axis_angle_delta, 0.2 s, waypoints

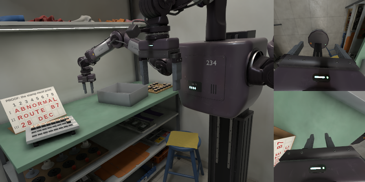R 243 -809 144, 0 0 -100, -72 69 0, 38. L 376 9 343, 0 0 -100, 0 -100 0, 110. Base. Camera 739 364 469, -59 -76 -27, -77 63 -8

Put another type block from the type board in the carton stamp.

right position: -0.2 -0.2 -0.1; rotation: 0.80 0.60 -0.06 0.1
left position: -0.2 -0.2 0.1; rotation: 0.76 -0.64 -0.09 0.2
base: -0.4 -0.4 -4.0
